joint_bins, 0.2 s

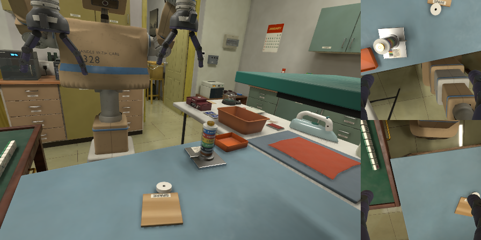R joints 135 -3 -126 68 -74 54 64, 436 -122 353, 0 0 -100, 0 100 0, 126, tips 0 -74 146, 0 74 147. L joints 139 4 -142 60 -83 63 -144, 456 248 397, 0 0 -100, 0 -100 0, 126, tips 0 75 146, 0 -74 147. Torso joints 557. Base. Camera 1049 40 425, -88 33 -35, 32 94 8

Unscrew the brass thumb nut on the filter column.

128 128 128 128 128 128 128 255 128 128 128 128 128 128 126 138 136 139 132 116 127 233 128 118 128 128 138 128 128 128 128 128
